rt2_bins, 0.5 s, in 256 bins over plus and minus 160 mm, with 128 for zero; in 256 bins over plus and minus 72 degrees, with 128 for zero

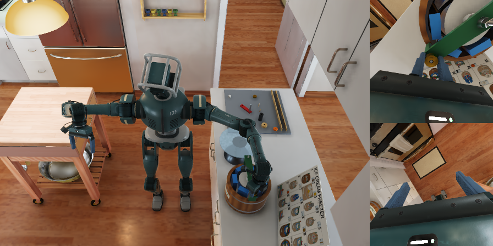R 390 -380 372, 42 0 -91, -32 -94 -15, 110. L 541 484 227, 0 0 -100, -62 78 0, 29. Base. Camera 1266 153 1507, -68 -1 -73, -2 100 0

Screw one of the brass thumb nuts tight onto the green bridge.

0 128 128 128 128 128 128 0 128 128 128 128 128 93 211 128 128 128
